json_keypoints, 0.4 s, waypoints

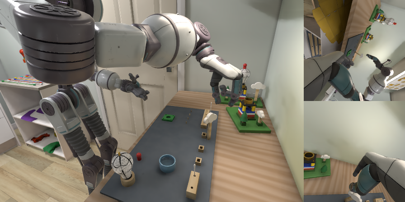R 738 -115 168, 2 -4 -100, 84 -55 4, 12, tips 21 35 154, 23 81 155, 8 55 93. L 319 127 146, 30 -72 62, -69 29 66, 119, tips 21 14 152, 30 -130 154, 6 -130 154. Base. Camera 632 -689 415, -26 88 -40, 96 25 -7
{"right": {"points": [735.6, -109.6, 287.7, 725.0, -105.7, 167.2, 752.0, -123.4, 168.6], "thumb": [20.8, 35.0, 153.5], "index": [23.3, 81.1, 154.8], "middle": [8.1, 54.5, 92.8]}, "left": {"points": [283.4, 214.1, 71.4, 270.8, 147.3, 192.3, 366.9, 107.2, 100.3], "thumb": [21.5, 13.7, 151.9], "index": [29.9, -129.6, 153.6], "middle": [5.8, -130.1, 154.5]}, "base": [0.0, 0.0, 0.000]}

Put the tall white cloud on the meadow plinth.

{"right": {"points": [692.8, -142.4, 283.3, 681.0, -131.0, 163.3, 704.5, -153.7, 163.3], "thumb": [21.0, 34.8, 153.6], "index": [22.5, 80.8, 154.7], "middle": [8.1, 54.5, 92.7]}, "left": {"points": [283.1, 214.0, 71.0, 270.5, 147.3, 191.9, 366.7, 107.2, 99.9], "thumb": [21.5, 13.5, 151.9]}, "base": [0.0, -0.1, 0.000]}
